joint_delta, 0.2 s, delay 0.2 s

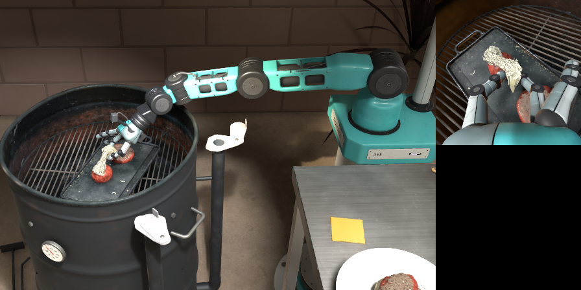R joints 96 90 22 -28 21 80, 63 -827 817, 36 -68 -64, -90 -44 -4, 4, tips 0 -11 122, 19 84 110, 0 8 123, -19 83 112. Camera 1424 -590 1939, -78 6 -62, 5 100 2

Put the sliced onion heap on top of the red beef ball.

R491539421501534523498t500501500i500500500m500498499r500502498
